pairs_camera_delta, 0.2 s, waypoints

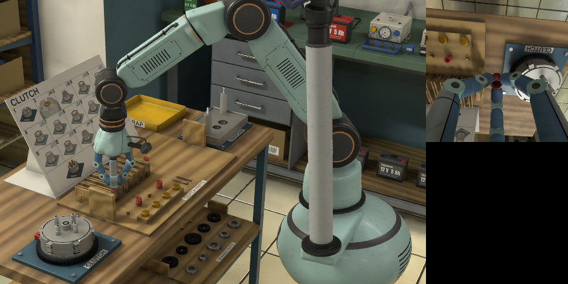R -242 97 1738, -4 88 47, -80 25 -54, 12, tips 0 -15 147, 12 7 147, -12 7 146. Base. Camera 1049, 3 -89 -46

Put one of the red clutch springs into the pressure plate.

position x=-65 y=+21 z=-65 rotation rx=-0.3 ry=+0.3 rz=+0.0 grip=-12 thumb thumb_x=+0 thumb_y=+9 thumb_z=-4 index index_x=-9 index_y=-7 index_z=-6 middle middle_x=+8 middle_y=-6 middle_z=-5 | base forward=+0 left=+0 turn_left=+0.0
